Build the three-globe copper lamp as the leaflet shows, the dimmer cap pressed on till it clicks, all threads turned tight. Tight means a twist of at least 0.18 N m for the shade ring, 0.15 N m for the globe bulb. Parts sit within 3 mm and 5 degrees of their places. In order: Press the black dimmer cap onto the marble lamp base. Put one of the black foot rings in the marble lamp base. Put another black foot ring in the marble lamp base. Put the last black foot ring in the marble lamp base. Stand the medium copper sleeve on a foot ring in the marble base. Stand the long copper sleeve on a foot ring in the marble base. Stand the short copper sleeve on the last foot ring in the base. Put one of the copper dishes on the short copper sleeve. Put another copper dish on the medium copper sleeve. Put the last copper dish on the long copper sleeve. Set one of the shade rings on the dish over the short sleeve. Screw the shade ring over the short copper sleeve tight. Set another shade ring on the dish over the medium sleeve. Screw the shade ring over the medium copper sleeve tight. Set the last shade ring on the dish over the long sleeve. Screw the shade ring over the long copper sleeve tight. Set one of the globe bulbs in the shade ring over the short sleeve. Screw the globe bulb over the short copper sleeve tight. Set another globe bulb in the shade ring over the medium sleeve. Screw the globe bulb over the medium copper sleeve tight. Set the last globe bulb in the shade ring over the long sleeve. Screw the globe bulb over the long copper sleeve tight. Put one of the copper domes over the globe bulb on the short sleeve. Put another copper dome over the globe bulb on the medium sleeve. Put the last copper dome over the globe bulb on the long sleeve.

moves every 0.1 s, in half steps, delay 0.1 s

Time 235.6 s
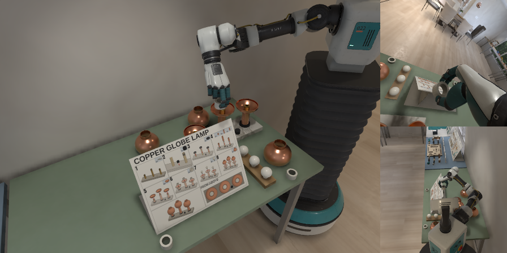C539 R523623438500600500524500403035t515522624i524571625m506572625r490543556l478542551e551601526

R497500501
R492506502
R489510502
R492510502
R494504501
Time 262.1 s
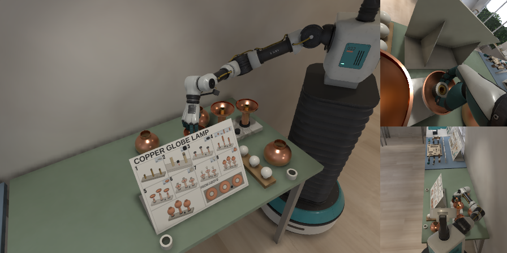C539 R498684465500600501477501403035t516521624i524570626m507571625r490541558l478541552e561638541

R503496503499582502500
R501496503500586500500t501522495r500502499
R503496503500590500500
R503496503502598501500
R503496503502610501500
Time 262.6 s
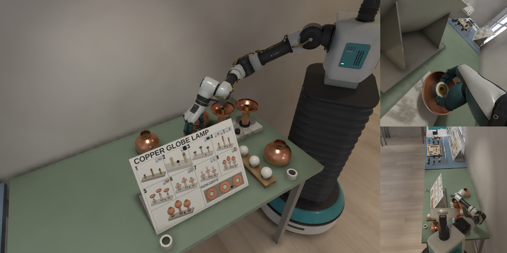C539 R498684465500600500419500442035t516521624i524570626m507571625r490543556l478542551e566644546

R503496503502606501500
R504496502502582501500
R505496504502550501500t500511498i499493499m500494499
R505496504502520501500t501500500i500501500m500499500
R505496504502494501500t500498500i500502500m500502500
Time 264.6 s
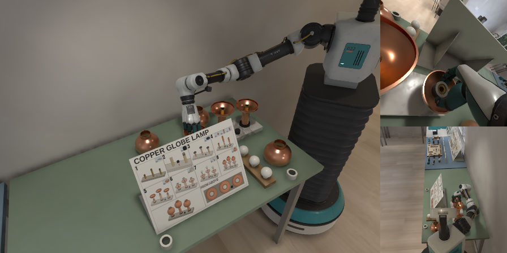C539 R498684466500600500524500403040t515519624i523574626m506574626r490540566l479539559e560638528

R506496501t500499500m500498500
R505498504501512503500t500508499i500495499m500497499r500500499
R503498503501534503500t501518497i500491498m500494498r500500497l500500498
R502496505500556500500t501523495i499489498m500492497l501500497
R501496503500572500500t503523494i498488497m500490496r500500497
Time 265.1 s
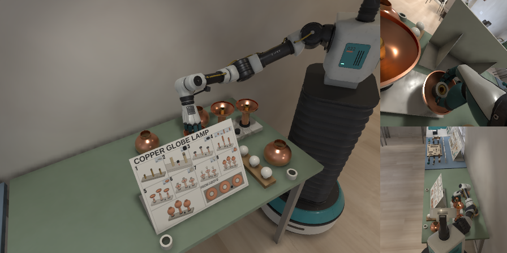C539 R498685466499600501522501402036t514521625i524571626m506572625r490540564l479539558e560638525

R503496503500580500500i498488497r500500497l501501497
R504496502499580502500i498487497r500500497
R504496502497580501500r500500497l500500498
R503496499497580501500t502520495m500489497r500500497l500500498
R503496499499582502500
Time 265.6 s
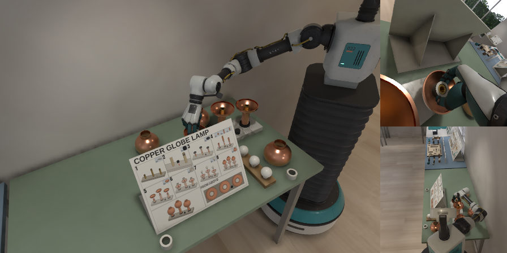C539 R498685466500600500457500410035t515522624i524572626m506572625r490540560l479539554e562638545

R502496501499586502500r500501498l500501498
R502496501500592500500
R502496501500604500500
R502496501502610501500t503521495r499501499l500501499
R502496501502594501500
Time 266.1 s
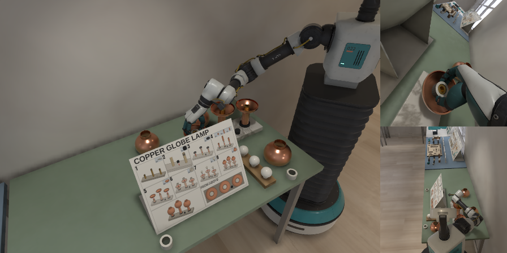C539 R498685466500600499406500466035t515522624i524571626m506572625r490541557l479541552e569650540

R504496502502568501500t502516497i499490498m500492498r500501499
R504496502t500506499i500497499m500497499r501500500
R502496501502506501500t500499500i500501500m500501500l500499501
R502494501502480501500t500497500i499503500m500503500r500499501
R502494501502460501500t500495500i499505500m500505500
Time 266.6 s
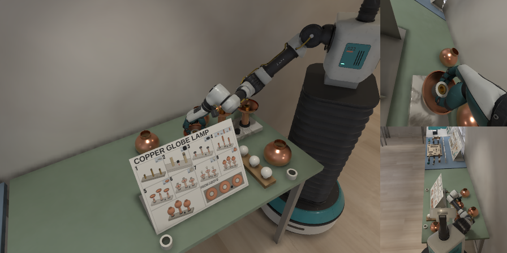C539 R498685466500600500400500503038t515520625i524573626m506573625r491541557l478541552e574658524

R502494501500426500500t500495500i500506500m500506500r499500503l500500502
R504494502500400500500t500497500i500504500m500503500r500499504l500500503
R504494502500394500500t500499500i500501500l500499503
R504494500498402499500r500500505l501498503
R503494499498410499500t500501500l501499503
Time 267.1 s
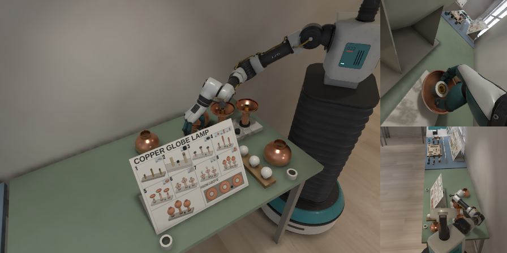C539 R498685466499600501421500439048t515515625i524578626m506578625r491540561l478540555e567647543

R503494499498416499500r500501503
R502496501498418499500r500500502l500500502
R502494501498420499500
R500494500500418500500l500500501
R503494499500418500500
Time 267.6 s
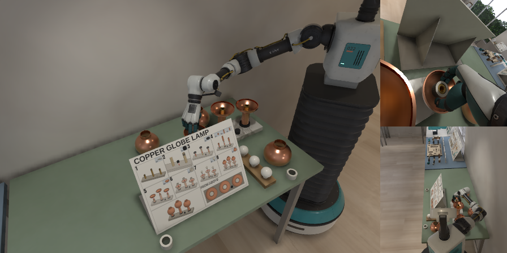C539 R498684466499600501479501402047t515516625i524578626m506578625r490540566l479539559e562638544

R506496496500420500500t500505500i500494500m500495500
R505496498500432500500
R507498499500450500500t500505500i500494500m500495500
R506498501500474500500t500499500i500494500m500495500
R505498502500498500500i500499500m500495500
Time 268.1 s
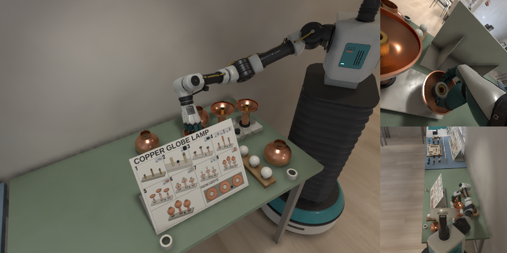C539 R498684465500600500534500406039t516519625i524572626m506573625r490540566l479539559e559637522

R503498503502524501500t499500500m500495500
R502498505502546501500t500509499i499495499m500498499
R502498505500564500500t501518497i499490498m500494498r500500497l500501498
R502498505499576502500t503525494i499487497m499490496l501500497
R503498503499582502500i499487497m499488496r500500497l501501497
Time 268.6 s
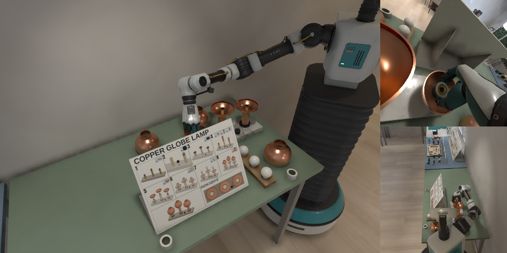C539 R498685466500600501504501400036t514520624i524571626m507571626r490540564l478539558e560639531

R504498502499582502500i498486496r500500497l501501498
R504496502498580499500l500500498
R504496502498582499500r500500497l500500498
R504496502500586500500
R504496502501588503500r500500497l500501498
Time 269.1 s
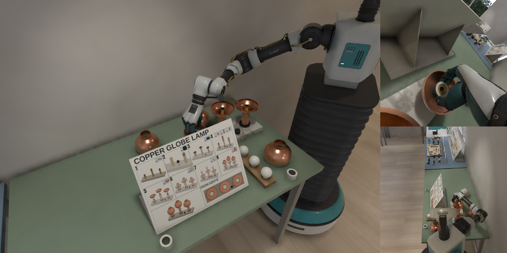C539 R498685466500600500439500420035t515521624i524571626m506571625r491540560l479540554e563639547

R504496502501596503500
R502496501499610502500
R504496502499604502500r499501499l500501498
R504496502502582501500
R504496502502552501500
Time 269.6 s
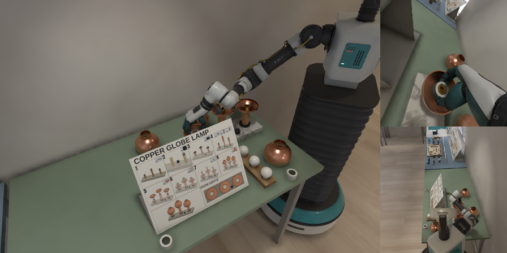C539 R498685466500600499401500490035t515521624i524571625m506571625r490541557l478541552e572656532

R504496502502526501500r500501499
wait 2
Rr500502499
Rt502517496i499489498m500492497r500501500
R504496502500498500500t501506499i500496499m500497499
R504496502500492500500t500499500i500501500m500501500r500499500
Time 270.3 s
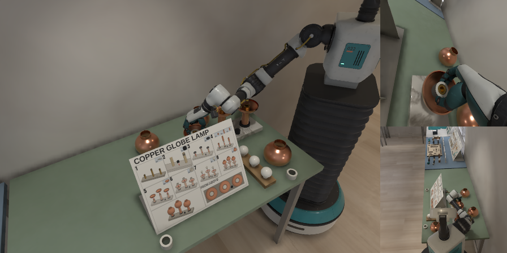C539 R498685466500600500400500507035t515521624i524571626m506571625r490543556l478542551e575659523

R504494502500478500500t500497500i500503500m500503500r500499500
R502494501500458500500t499495500i500505500m500505500
R502492501500426500500t499495500i500506500m500506500r500499504l500499504
R502492501498400499500t499498500i499504500l500499503
R504492502498394499500i499501500m500502500r500499507l501498505
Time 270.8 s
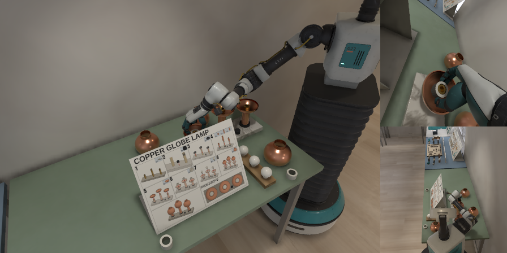C539 R498685466500600501402500479046t515516624i524577626m506576626r490541557l478541552e572655532

R504492500498402499500l500500503
R503494497497410501500r500500504l500500503
R501494498497416501500r500500502l500500502
R500496500498420499500r500500502
R500494500498420499500l500500501
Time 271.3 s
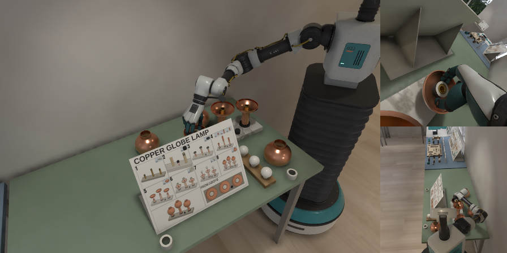C539 R498684466499600501448501414048t515515624i523578626m506578626r490540565l478540557e563639547

R503494499500420500500l500500501
R503494499500418500500
R505496498500420500500t500505500i500495500m500494500l501499501
R505496498500432500500
R507498499500450500500t500505500i500494500m500494500
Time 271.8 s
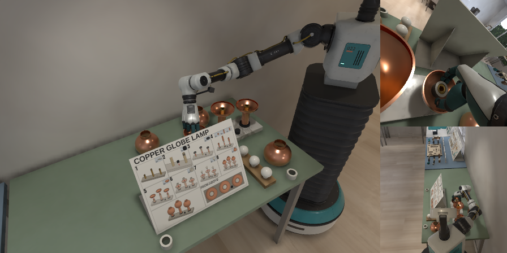C539 R498684466500600500513500401045t515516624i523577626m506577626r490540566l478540559e560638530

R506498501500474500500t500501500i500494500m500494500
R505498502500498500500t500499500i500494500m500494500
R503500503502524501500t500501500i500499500m500499500
R500500504502544501500t500510498i500497499m500497498r500500499
R499498506501564503500t501520496i499493498m500493497r500500497l500500498
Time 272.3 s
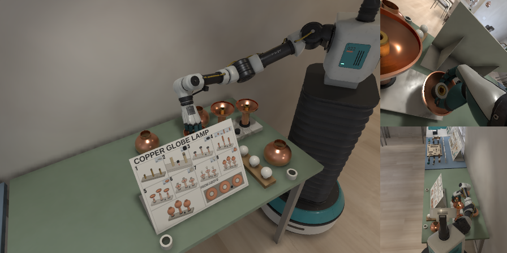C539 R498685465500600500530500404038t515517625i524570626m506570626r490540566l479539559e560637522

R502498505499578502500t502525494i499489497m500488496
R503496503499582502500i499488497r500500497l501500497
R503496503500582500500t501521495m499487496r500500497
R504496502500580500500t502521495l501501497
R504496502499582502500i498488497r500500497
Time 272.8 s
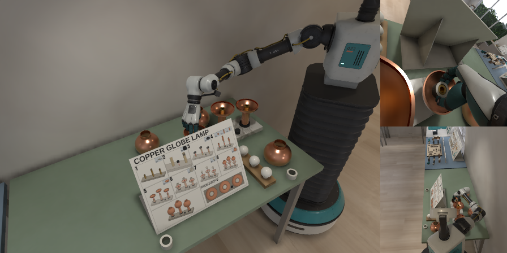C539 R498685466500600501470501405035t515521624i525570626m507572626r490540562l479539556e562638544

R504496502499586502500
R504496502499590502500r500500497l500500498
R501498503499598502500
R501498503499610502500
R504496502500606500500r499501498l500501499
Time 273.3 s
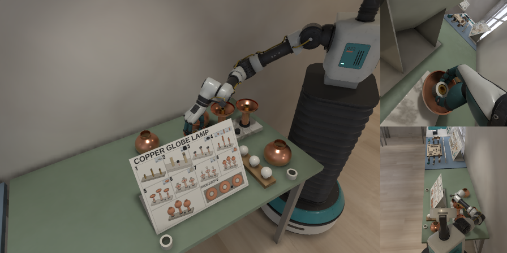C539 R498685466500600500414500449035t516521624i524570626m506571626r491540558l479540553e568648542

R504496502502582501500
R504496502502550501500t500511498i499494499m500494498r500501500
R504496502502520501500t501500500i501500500m500499500r501499501l500499501
R503496503502494501500t500498500i500502500m500502500
R504494502502472501500t500496500i500504500m500504500
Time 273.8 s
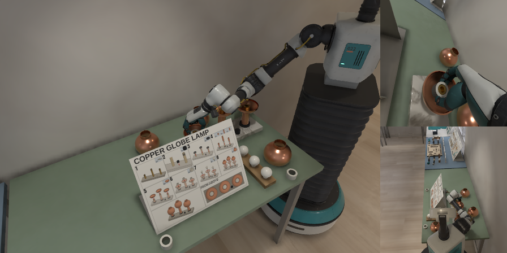C539 R498685466500600500400500505036t516520624i524571626m506572626r491541557l479541552e575658524

R504494502500442500500t499495500i499507500m500507500r500500502l500500502
R502492501500410500500m500505500r499500503
R502492501500394500500t499499500i500503500r499499503l500501504
R504490500498396499500r499501504l500500503
R504492500496406498500r500501504l500500503
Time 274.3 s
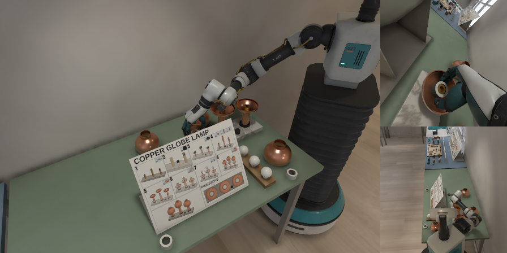C539 R498685466500600502412500453049t516515624i524578626m506578626r490540561l478540555e569650541

R503492499498414499500
R501494498498418499500r500500502l500500501
R501494498498420499500m500499500r500500502l500500501
R500496500498420499500
R503496499500420500500
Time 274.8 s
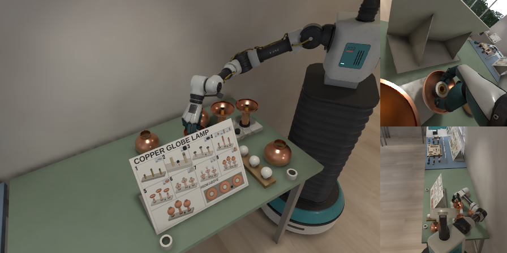C539 R498684466500600501467501406048t515515624i524578626m506578626r490540565l478540558e562638545

R504496500500418500500t500504500i499496500m500496500l501499501
R505496498499426502500t500505500i499494500m500494500
R505498498498440499500t500505500i500494500m500494500
R507498499500462500500t500504500i500494500m500494500
R506498501500486500500t499500500i500498500m500499500
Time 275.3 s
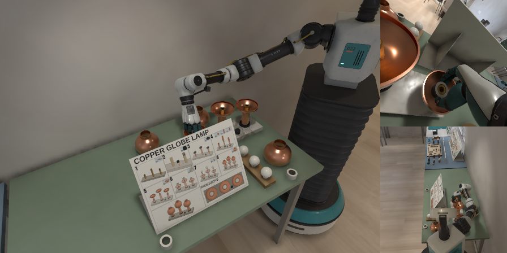C539 R498685466500600500528500404039t516519624i524574626m506572626r490540566l479539560e560637523

R505498504501512503500t500508499i500496499m500497499r500500499l500500499
R502498505502534501500t501518496i499493498m500494497r500500497l500500497
R502498505502554501500t502525494i499489497m500490496
R503498503500572500500t503523494m500489496r500500497l501501497
R503498503499580502500t503523494i498487497m500488496r500500497
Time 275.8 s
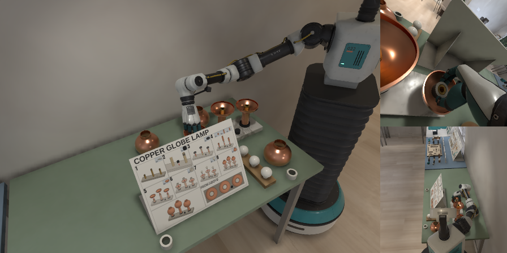C539 R498685466500600501516501401035t514521624i524572625m506571625r490540564l479539557e560638528

R504498502497582501500r500500497l501501498
R504498502497580501500r500500497l500500498
R504498502498580499500
R504498502500582500500t504522494r500501497l500500498
R504498502500588500500
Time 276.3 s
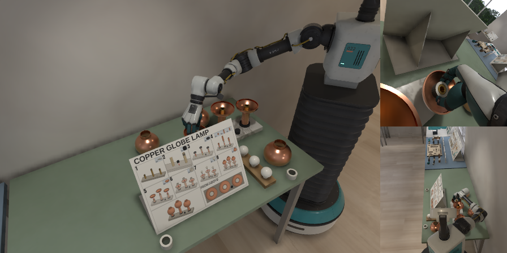C539 R498685466500600500451500413035t515522624i524572625m506571625r490540560l479540554e563639547

R504498502499592502500
R504498502499604502500r499501498l500501499
R503498499502610501500
R503498499502594501500
R504496500502570501500t501517497i499490498m500491498r500501499
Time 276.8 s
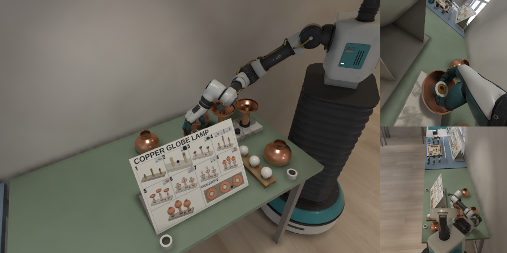C539 R498685466500600499403500475035t517521624i524572625m506570625r490542557l478541552e571654535

Rt501506499i500497499m500497499r501500500
R504496502502508501500t501499500i500501500m500501500
R504496502502482501500t501497500i500504500m500503500r500499500
R502494501500460500500t501495500i499505500m500505500
R502492501500426500500t500495500i499505500m500506500r499499504l501498502
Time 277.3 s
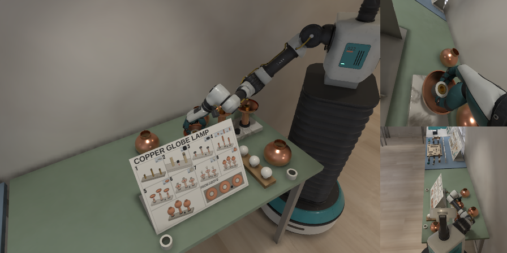C539 R498685466499600500400499501039t516519624i525574626m506573625r491542557l478541552e574658525

R502492501500400500500t499497500i499503500r500499504l500498505
R504492502500394500500i500501500m500502500r500501505l500499505
R503492499498402499500t499500500r500500505l500500503
R503492497498410499500i500499500m500499500r500500504l500500502
R501492498498416499500t500501500r500499503l500500502
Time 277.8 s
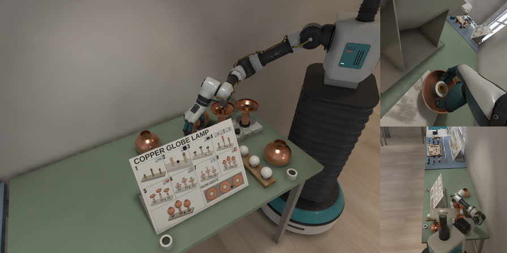C539 R498685466500600501426501432048t515515624i524578625m506579626r490541563l478539557e566644546

R500494500498420499500
R500494500498420499500r500500501
R502494501500420500500l501500501
R503494499500418500500
R505496498500422500500t500505500i500495500m500495500
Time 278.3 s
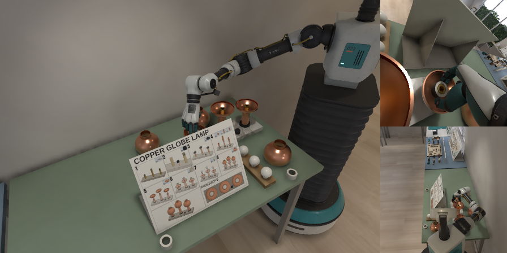C539 R498684466500600501486501401047t515516624i524578626m506578626r490540566l478539559e561638540

R505498498498432499500
R507500499500450500500i500495500m500495500
R506500501500474500500t500499500i500495500m500495500
Ri500495500m500495500
Ri500497500m500499500
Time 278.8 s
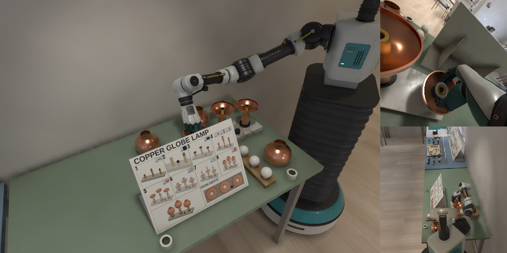C539 R498685465500600500535500406039t516518624i524572626m506572626r490540566l479539559e559636520

Rt500509499i500497499m500497499
Rt501518497i499493498m500493497r500500497l500500498
Rt502525494i499489497m500489496
Rr500500497l501500497
R504496502499514502500i499488497m500488496r500500497
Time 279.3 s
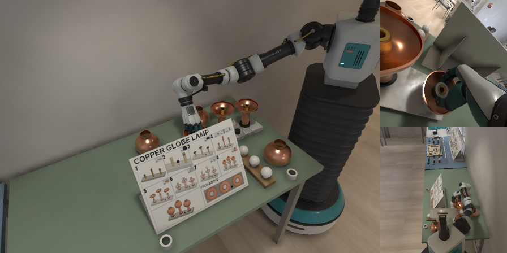C539 R498685465500600500535500406035t515520624i524570625m506570625r490540563l479539557e559636519

R503496503499532502500r500500497l501501498
R503498503502554501500r500500497l500500498
R502498505502572501500
R503498503500582500500r500500497l500500498
R503498503497582501500
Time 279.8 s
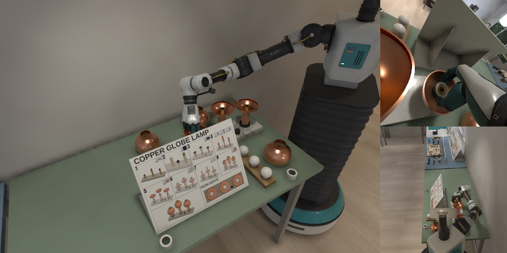C539 R498685466499600501496501400035t514520624i525570625m507571625r490540560l479540554e561639534

R501498503497580501500t506522495r500501498l500501498
R501498503499578502500
R499496502500568500500t510522495i497489497m498485495r499501499l500501499
R498498504502560501500
R498498505502558501500t513522495r499501499l500501499
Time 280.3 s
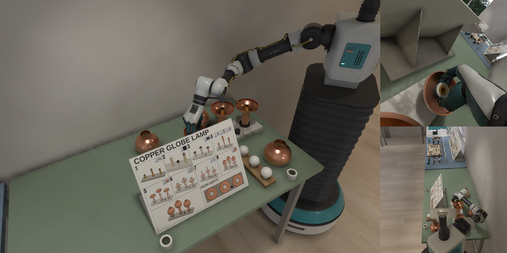C539 R499685465500600500440500420034t510521624i525568625m507572626r490541557l478541552e564640547

R498498505502564501500
R497498507502568501500t515523495r500502499
R498498510502570501500
R499498508502570501500t517523495
R499498508502572501500t519522494
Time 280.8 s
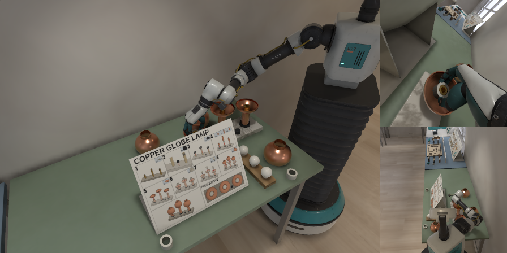C539 R498685465500600499409500459033t507522623i526568625m506572626r490543556l478542551e569650541

R501498507502572501500
R506496501502568501500t518523494i496487497m499487496
R506496496500546500500i496485496m500491497
R506496492500522500500
hold
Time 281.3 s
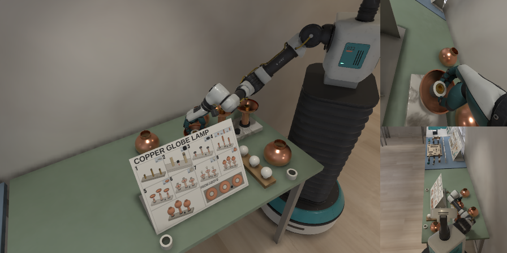C539 R498685467500600500400500504030t509523623i524571625m505565624r490543556l478542551e574658525

hold
Rt513516497i497487497m500495498
Rt505505499i499496499m500498499
Rt500499500i500501500m500501500
Rt501496500i500503500m500503500
Rt502495500i500505500m500504500
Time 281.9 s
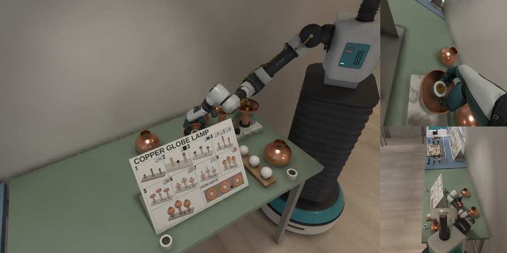C539 R498685467499600501400499506032t506523623i524572625m505568624r490543556l478542551e575659524

Rt505493501i500507500m501509500r500498503l501498502
Rt505496501i499504500m502510500r500497504l501497503
Rt505498501i499501500m502508500r500499505l500499504
Rm500502501r500499503l500499503
Ri500499500m500498501
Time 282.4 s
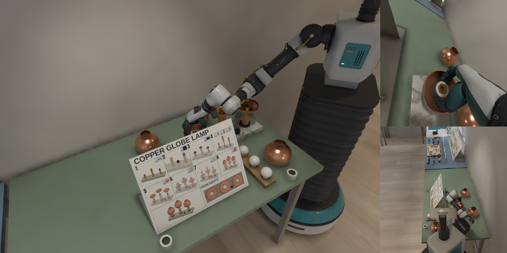C539 R498685466500600500400500507049t513516624i524579625m507580625r490541560l479539554e575659523

R502492501t501500500r500500502l500500502
R502482501t501500500r500500502l501500502
R502466501t501496500i500504500m500504500r500500502
R503444499500496500500r500500502l501500502
R503424493500492500500r500500502
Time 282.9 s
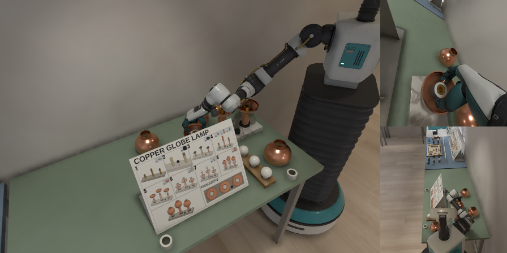C539 R498682466500600500400500507049t515515624i524579626m507579626r490540563l479539558e574658523

R506400476500480500500t500498500r500500502
R512386457500468500500l500500501
R520378439500460500500
R529380425500456500500
R536386413500456500500
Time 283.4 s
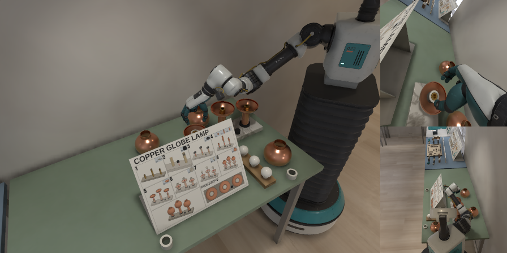C539 R500659459500600500401500487056t515511624i524582625m507582626r490540566l479539559e569651516

R540396408500460500500
R541412411500466500500
R539426421500472500500
R529448445499480502500
R519468467499488502500
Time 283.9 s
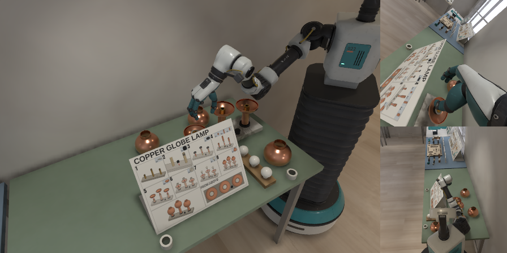C539 R508636437500600501410500457056t515511624i524582625m507582626r490540566l479539560e572641490

R511484485
R506492496500498500500
hold
hold
hold
B500501500
